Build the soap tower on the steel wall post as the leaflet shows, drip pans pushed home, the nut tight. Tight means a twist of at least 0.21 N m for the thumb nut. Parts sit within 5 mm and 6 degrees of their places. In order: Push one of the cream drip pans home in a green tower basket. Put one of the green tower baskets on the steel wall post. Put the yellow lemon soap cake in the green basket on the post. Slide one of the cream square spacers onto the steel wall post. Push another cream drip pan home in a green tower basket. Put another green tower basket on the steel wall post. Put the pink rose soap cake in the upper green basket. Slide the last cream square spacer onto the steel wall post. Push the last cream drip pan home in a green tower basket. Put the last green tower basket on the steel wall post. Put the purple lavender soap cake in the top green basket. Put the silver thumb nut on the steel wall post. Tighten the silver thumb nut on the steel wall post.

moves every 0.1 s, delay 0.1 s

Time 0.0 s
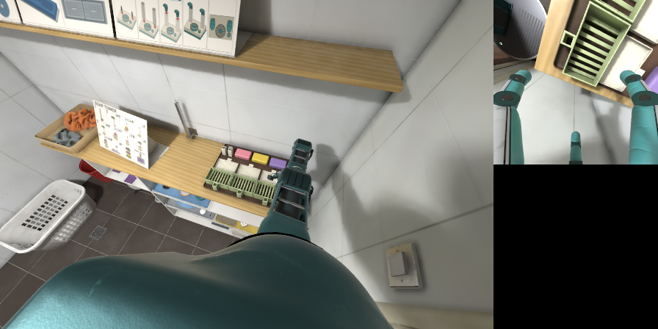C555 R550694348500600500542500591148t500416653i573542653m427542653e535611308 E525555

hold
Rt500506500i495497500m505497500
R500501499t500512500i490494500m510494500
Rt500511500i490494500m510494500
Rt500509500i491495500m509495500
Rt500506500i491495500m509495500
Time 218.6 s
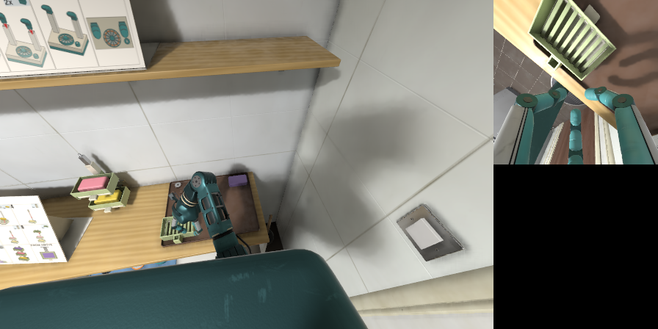C549 R445674317496598480592512538034t500474653i522513652m478513652e492633277 E583549

R466508499501482500500
R480513499501488499500
R491513499501494500500
R497509500
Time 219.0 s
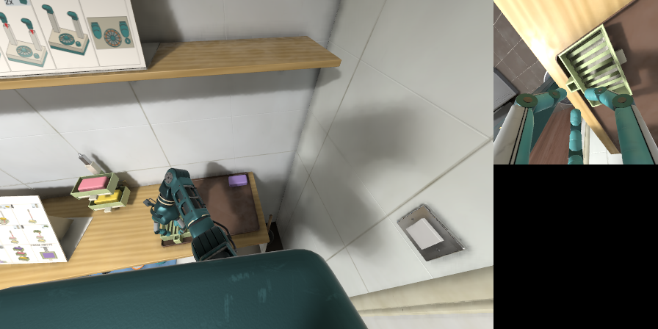C549 R430677317503598480579510561034t500474653i522513652m478513652e480622284 E583549

R500505500
R501502500500500500500
hold
hold
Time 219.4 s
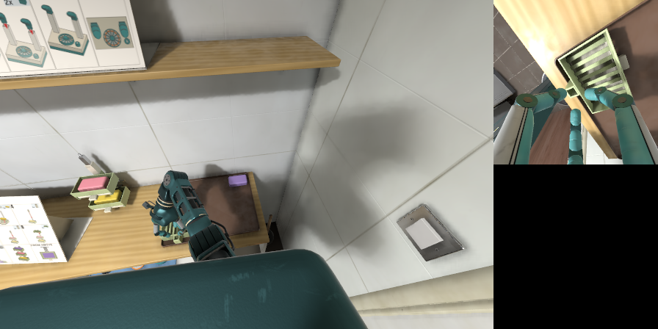C549 R429679317502598481577510563034t500474653i522513652m478513652e478621284 E583549

R500503499
R500507499
R500512499
R500515500
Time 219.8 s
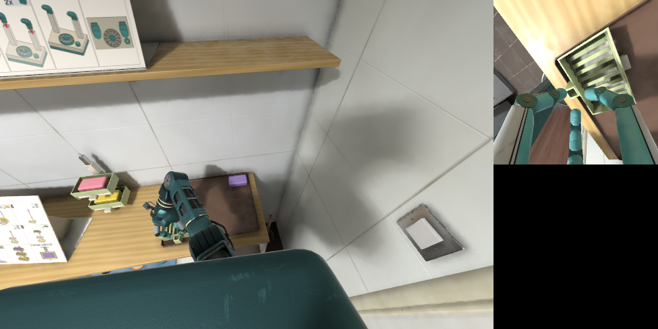C549 R429681316503598481577510563034t500474653i522513652m478513652e478621284 E583549

R500517499
R500515500
R499511500
R500507500
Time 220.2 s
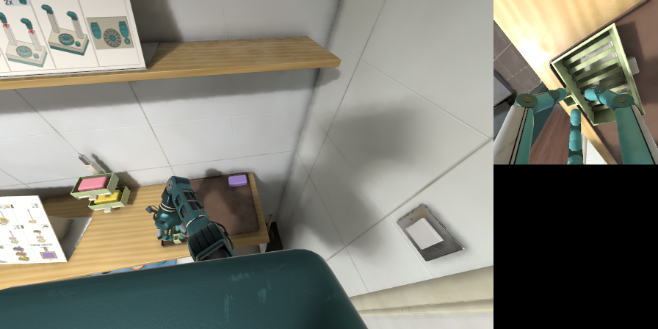C549 R429687316503598481577510563034t500474653i522513652m478513652e478620285 E583549

R500503500
hold
hold
Rt500504500i498499500m502499500
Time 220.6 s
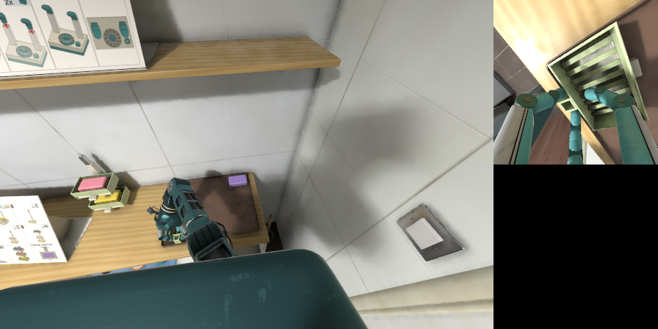C549 R429689316503598481577510563034t500474653i522513652m478513652e478620285 E583549

Rt500506500i496498500m504498500
Rt500506500
Rt500506500i496498500m504498500
Rt500500499i496498500m500500499
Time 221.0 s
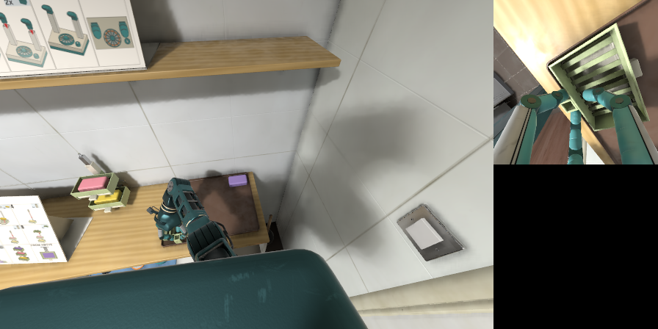C549 R429689316503598481577510563027t500479653i519511652m480512653e478620285 E583549

Ri496498500
Ri496497500
Ri496497500
Ri496497500m499500500
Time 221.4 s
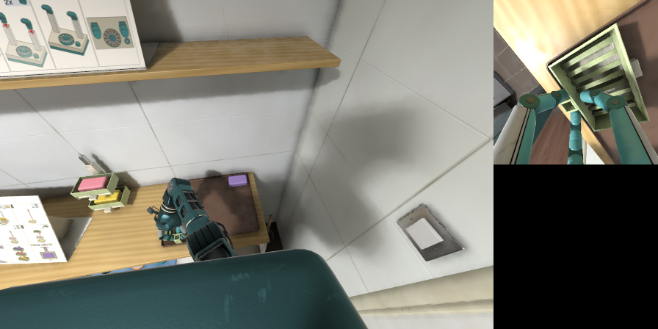C549 R429689316503598481577510563025t500478653i514508653m479512652e478620285 E583549

Ri495497500
Ri495497500
Ri495497500
Ri495497500
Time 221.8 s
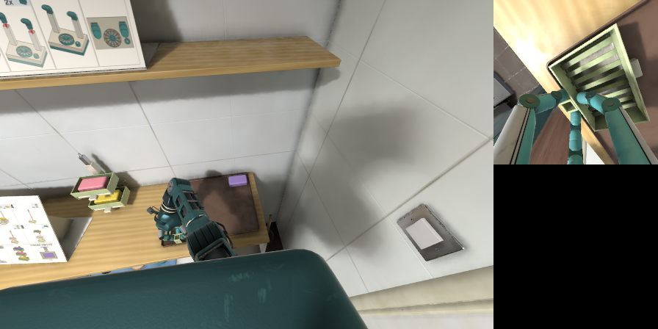C549 R429689316503598481577510563021t500478652i509505653m479512652e478620285 E583549

Ri498499499m501500500
Rt500508497i490494493m510494496
Rt500512495i485491489m515491493
Rt500513495i484491489m515491493
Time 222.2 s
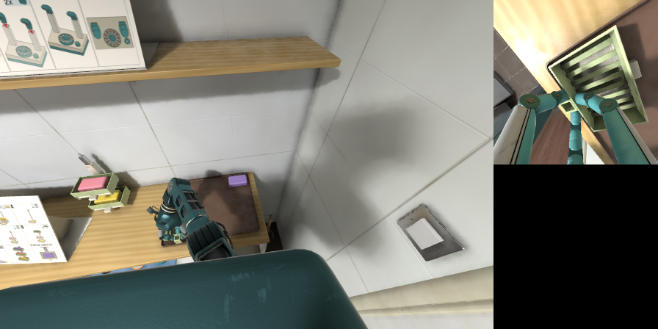C549 R429689316503598481577510563017t500480652i507504652m480511652e478620285 E583549

R500499499501499500500t500514493i482490487m517490491
R500497499504499501500t500516492i480488485m520488489
R500494499507500501500
R500491498509501501500
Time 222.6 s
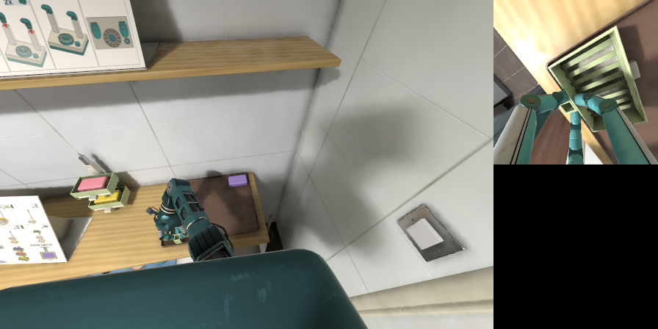C549 R429689316502599483577509563015t500481651i506503651m481511651e478621283 E583549

R501486498509500501500
R501482498507500501500
R500479499t500518491i478487483m523487486
R500479500501500500500t500520489i476486480m526485484
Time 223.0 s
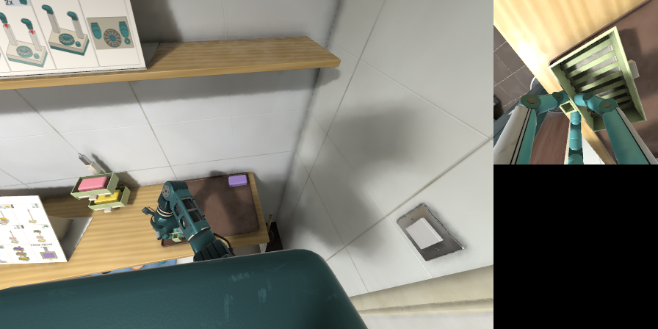C549 R429682316500600496577502564015t500481651i505503651m481511651e481629277 E583549

R500484501t500523487i473485477m528484481
R500490500
R500495500
hold
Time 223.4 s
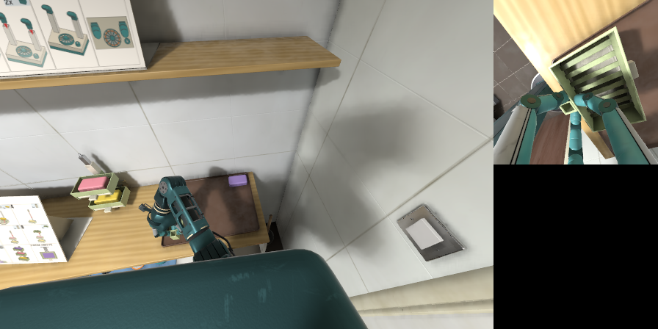C549 R429676316500600496577502564014t500481651i505503651m481511651e481629277 E583549

hold
hold
R501500503500499500500
R503501507500498500500
R508502515501495500500
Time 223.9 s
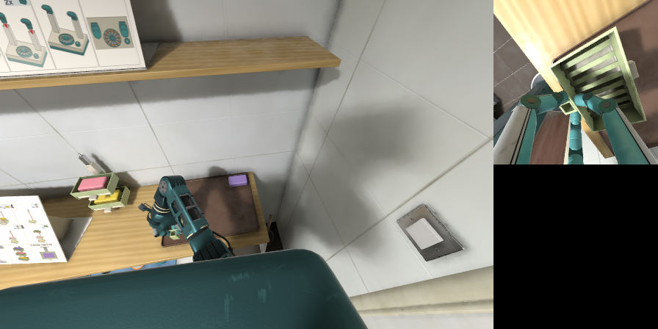C549 R429676317500600496577502564014t500481651i505503651m481511651e481628277 E583549

R514503524501492501500
R521505534502489501500
R526505541503486501500
R529504544505482501500
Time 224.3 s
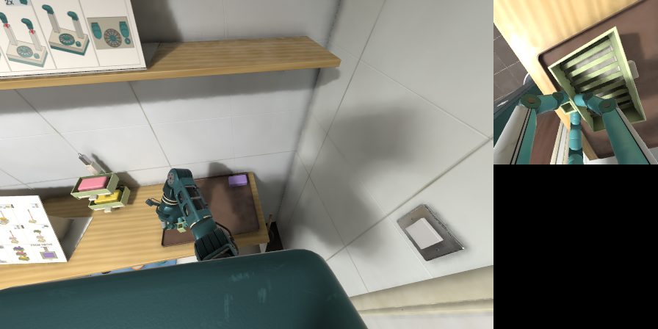C549 R435678326500600497569502572014t500481651i505503651m481511651e482623284 E583549

R531502543507478501500i475485478m528484481
R529501538509476501500
R526500532511474501500
R522499527511473501500
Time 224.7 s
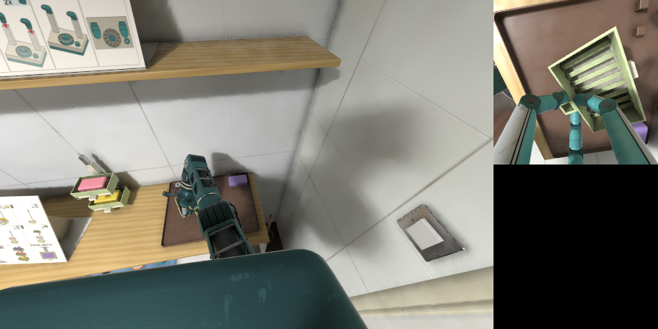C549 R447679344498600506545496589014t500481651i505503651m481511651e484609297 E583549

R519498523510473500500
R517498519510473498500
R516499516509473497500
R515499514508473497500
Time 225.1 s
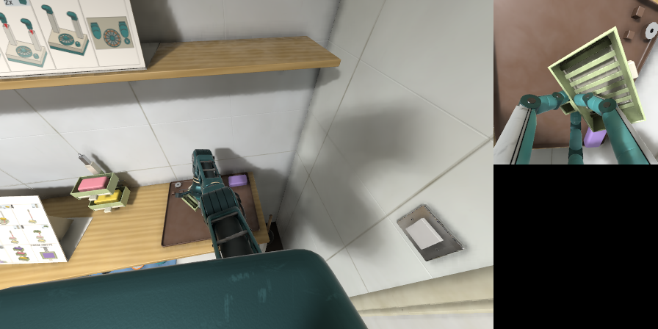C549 R456679355492598519507481598014t500481651i505503651m481511651e486603302 E583549

R514497513507472496500
R514497510505472495500
R515497509504472494500
R516496508502473493500
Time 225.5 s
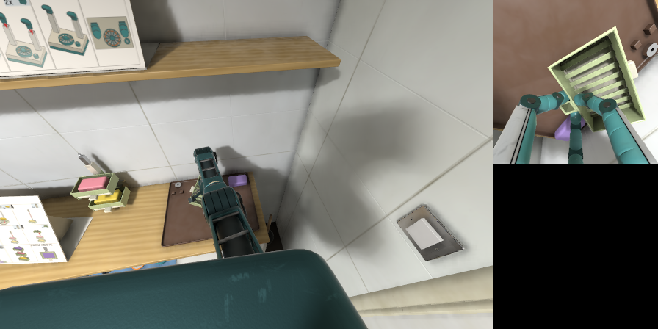C549 R462678360489596525467473590014t500481651i505503651m481511651e487602302 E583549

R516495506501473492500
R517492505499472492500
R518492503498472492500
R520489505497473492500
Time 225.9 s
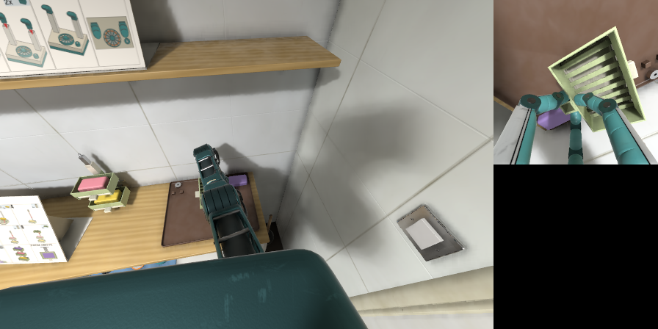C549 R469676363489597521431477569014t500481651i505503651m481511651e487601303 E583549

R523488504495474492500
R526483505494473492500i475485479
R529481505494473493500
R533477506494474494500
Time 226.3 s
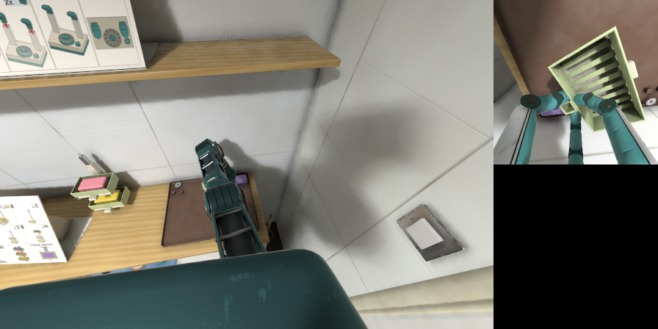C549 R479671365494599511408490537014t500481651i505503651m481511651e489601304 E583549

R537473507494475494500
R541467507495476496500
R544464506496477498500
R547460504498477499500
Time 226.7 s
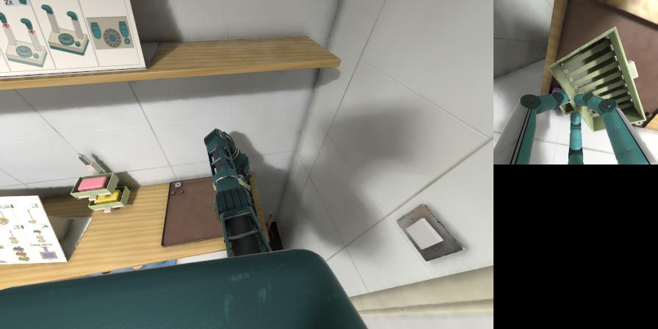C549 R495660368499600501400499502014t500481651i505503651m481511651e495605304 E583549

R548459501499477499500
R546460499500478499500
R542462498501479500500
R534468497501482500500
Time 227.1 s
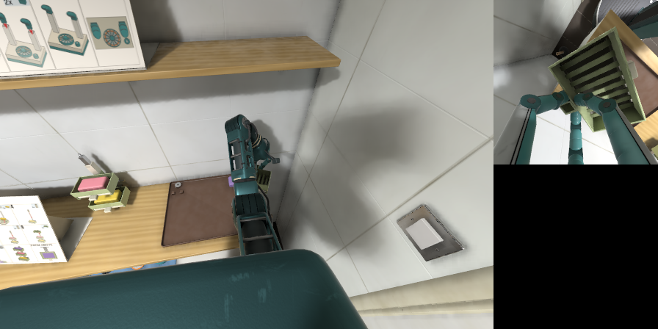C549 R514643369500600500405500470014t500481651i505503651m481511651e505610303 E583549

R525477497501486499500
R516486498501491499500i476486480
R508492498500495499500
R503496499
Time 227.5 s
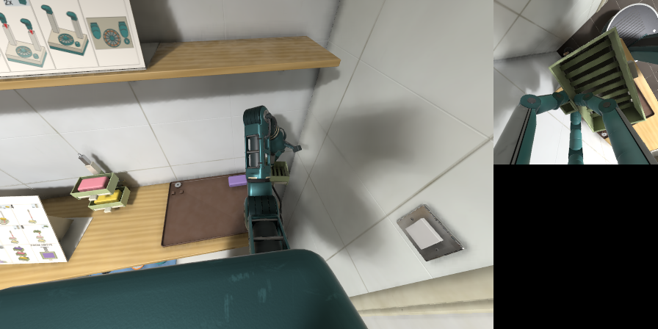C549 R526632368500600502413501450014t500481651i505503651m481511651e512611303 E583549

R500498500500499500500
hold
hold
hold
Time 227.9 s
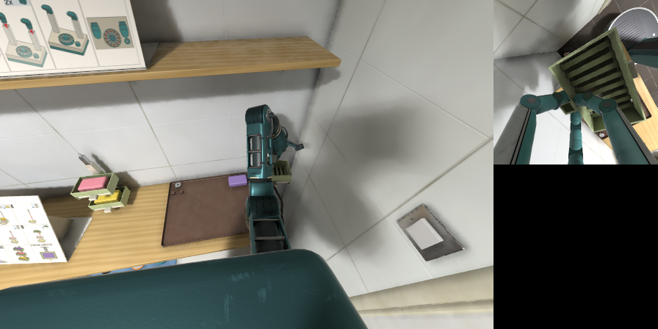C549 R527631368501600502414501448014t500481651i505503651m481511651e513611303 E583549

B496500500
B489500500
B480500501
B471500502
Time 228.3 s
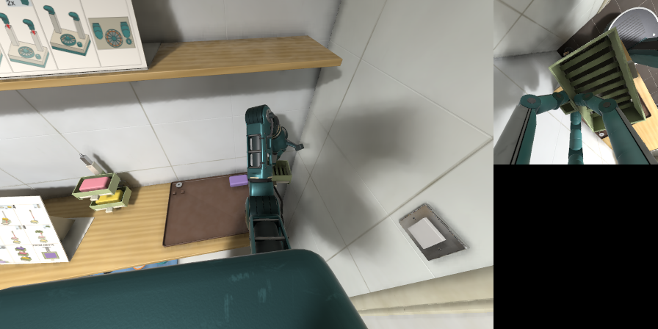C549 R526632368500600502414501448014t500481651i505503651m481511651e512611303 E583549

B463500502
B456500502
B449500502
B444500503
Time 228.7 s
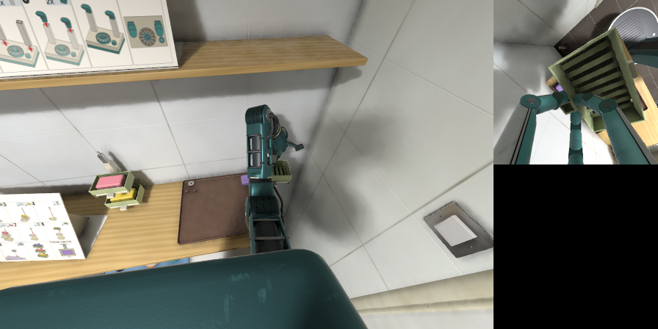C549 R527632368500600502414501448014t500481651i505503651m481511651e515611303 E583549

B439500503
B434500504
B431500504
B429500504
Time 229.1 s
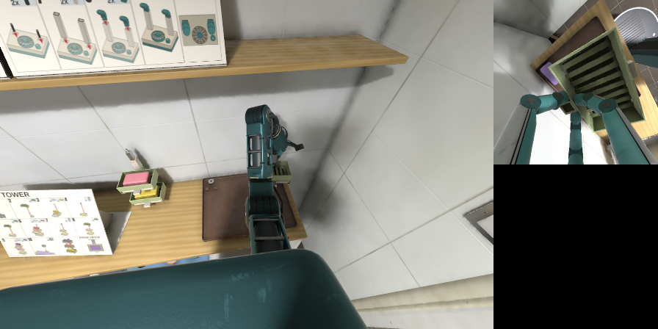C549 R526632368500600502414501448014t500481651i505503651m481511651e516611303 E583549

B428500504
B427500504
Rt500523487i477486481m529484480 B428499504
B430499504
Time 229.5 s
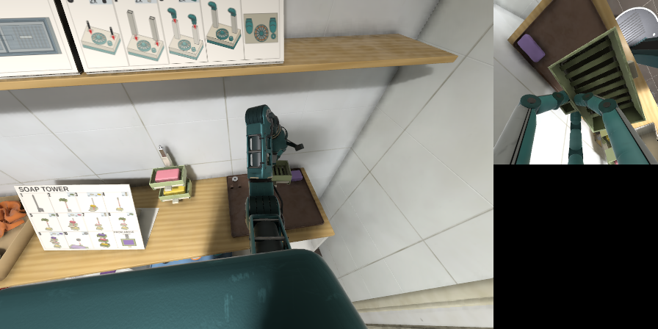C549 R527632368501600502414501448014t500481651i505503651m481511651e517611303 E583549

B433500502
B437500501
B441500502
B447500503
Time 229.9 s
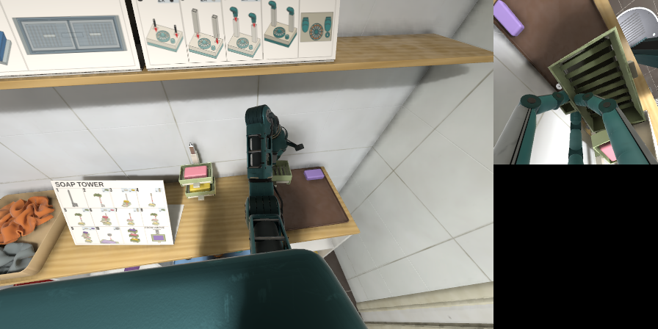C549 R527631368501600502414501448014t500481651i505503651m482511651e516611303 E583549

B453500502
R502500500 B460500502
B468500502
B476500501
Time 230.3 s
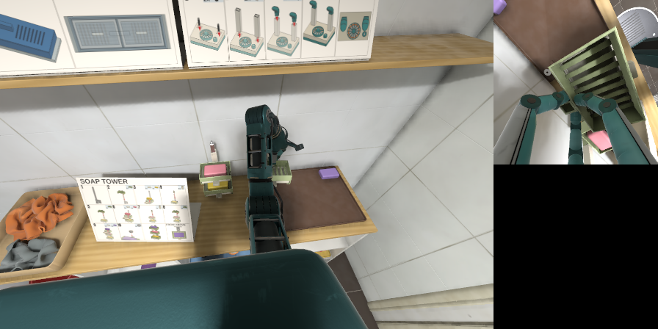C549 R527631368501600502414502448014t500481651i505503651m482511651e515611303 E583549

B484500501
hold
B498500507
B500500520
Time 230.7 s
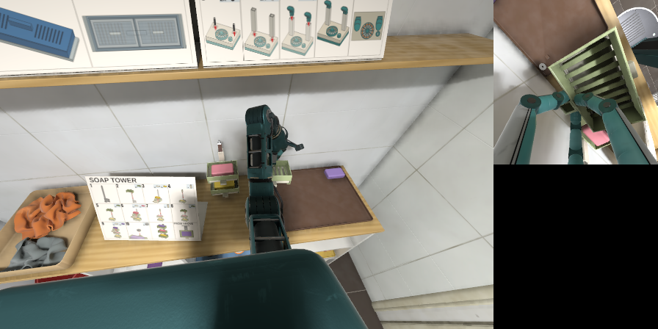C549 R527631368501600502414502448014t500481651i505503651m482511651e514611303 E583549

R500500500 B500500538
B501500553
R496499500 B500500564
B500500568
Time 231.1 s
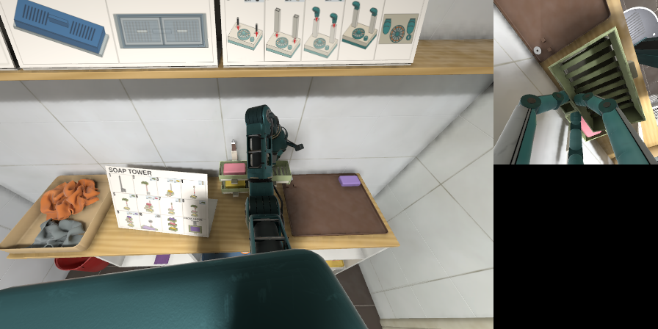C549 R526632368500600502414501448014t500481651i505503651m482511651e514611302 E583549

B500500569
B500500565
B500500555
Rt500523486i477486482 B500500540
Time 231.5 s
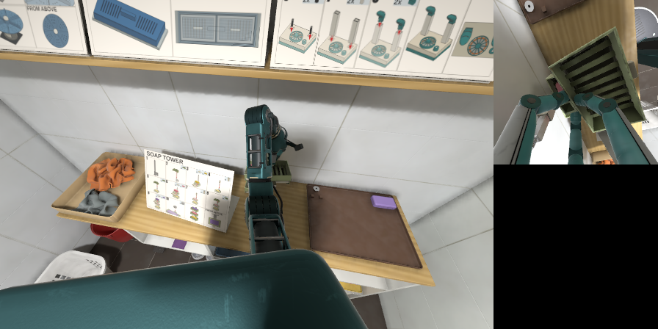C549 R526632368501600502414501448014t500481651i505503651m482511651e514611302 E583549

B500500524
R502500500
hold
R502499499
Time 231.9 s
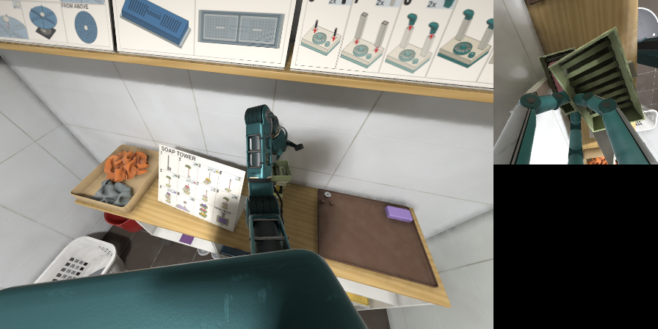C549 R527632368501600501414501448014t500481651i505503651m481511651e513611303 E583549

hold
hold
hold
E495500
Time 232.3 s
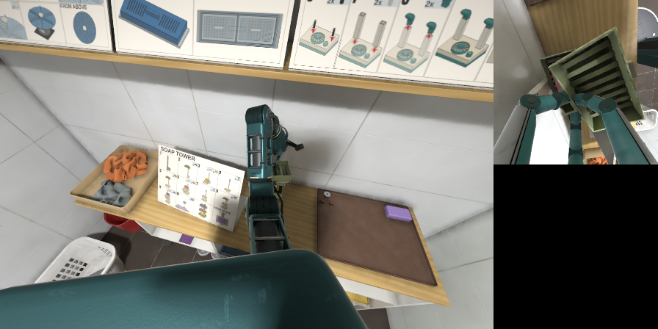C549 R527631368501600502414501448014t500481651i505503651m481511651e513611303 E583549

E475500
E443500
E410500
E389500
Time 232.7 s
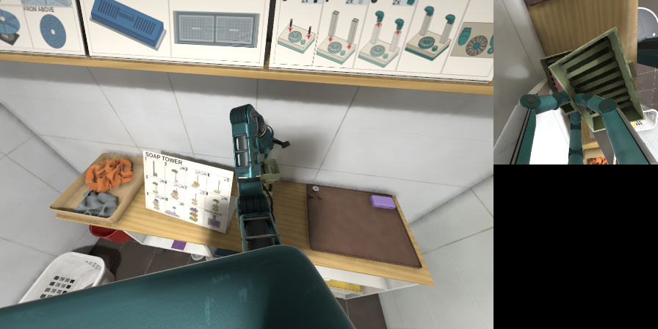C549 R515631369500600502419501441014t500481651i505503651m481511651e506611303 E578549

E386500
E404500
E437500
hold
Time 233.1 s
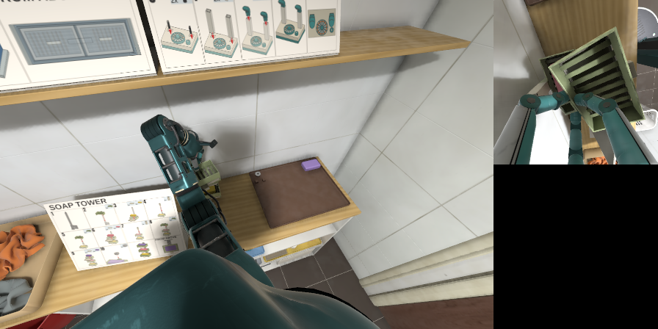C549 R446631358500600502457501410014t500481651i505503651m481511651e470611296 E550549

hold
hold
hold
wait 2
R499497500
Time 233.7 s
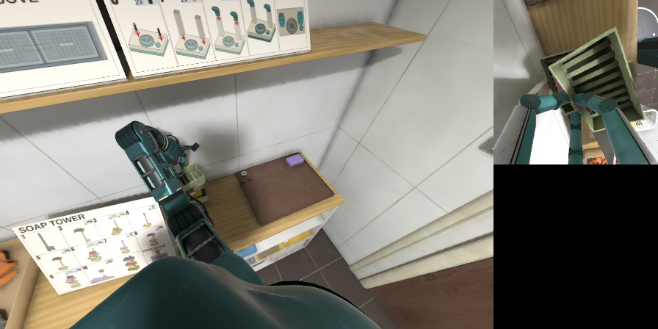C549 R437631354499600502464501407014t500481651i505503651m481511651e466611294 E545549

R496494500
R491487499499501499500
R486481498499502498500
R477476496499503497500
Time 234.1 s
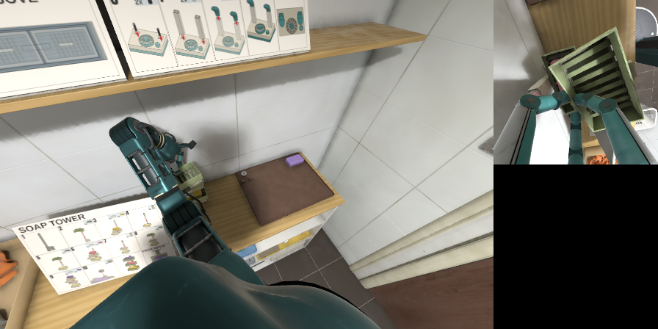C549 R434628354500600501463501407014t500481651i505503651m481511651e464608294 E545549

R467475494501505497500
R458477494504507499500
R454481496507509502500
R459484501508510505500
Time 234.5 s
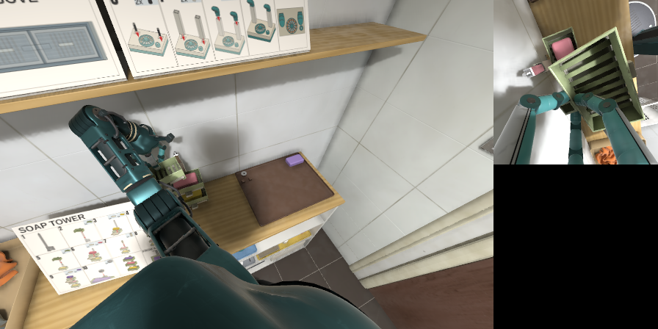C549 R420618352503600504455505411014t500481651i505503651m481511651e454595294 E545549

R469486506507511507500t500523487i478486482m530484479
R485490512506510507500
R498493514504507505500
R505496512501504503500
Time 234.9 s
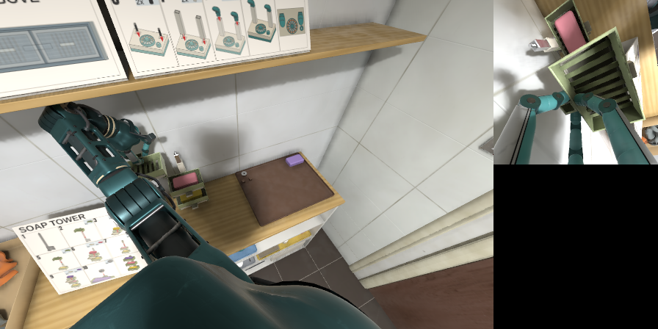C549 R409613355496599514442509419014t500481651i505503651m482511651e448582293 E545549

R505498507
R503500503
hold
hold
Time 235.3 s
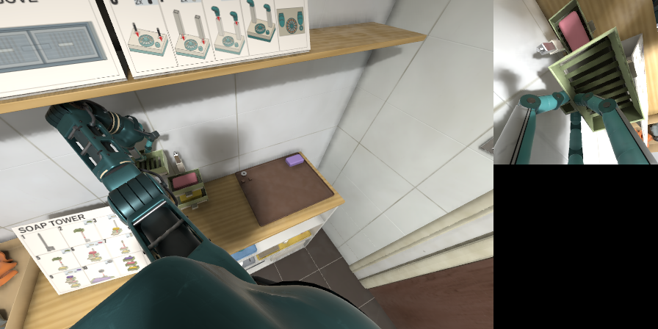C549 R410613358494599514440508420014t500481651i505503651m482511651e449580294 E545549

hold
R503499502
R506498506
R514497512
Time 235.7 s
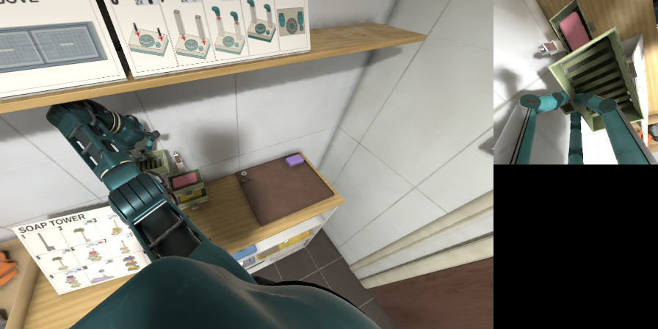C549 R411613359495599514440508420014t500481651i505503651m482511651e449580295 E545549

R522497516499499499500
R531498519
R536498518
R534499515
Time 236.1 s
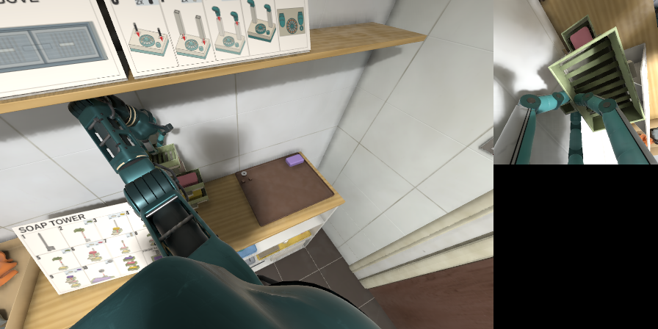C549 R421612366495599513441508420014t500481651i505503651m482511651e454582299 E545549

R527500511
R519501508
R513502505
R506504502
